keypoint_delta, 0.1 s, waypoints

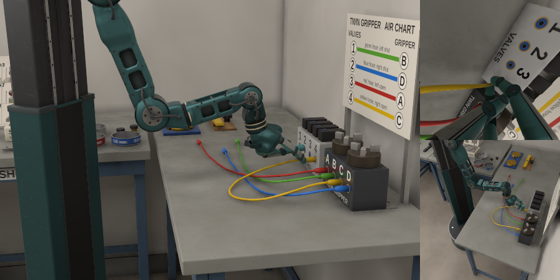R 246 473 1483, 80 58 16, 57 -82 11, 20, tips 0 35 135, 9 5 158, -8 5 157. Base. Camera 526, 0 27 96, 100 1 0

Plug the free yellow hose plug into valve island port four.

R519496504511484502493508498t500500500i489494495m513493493 B500500500
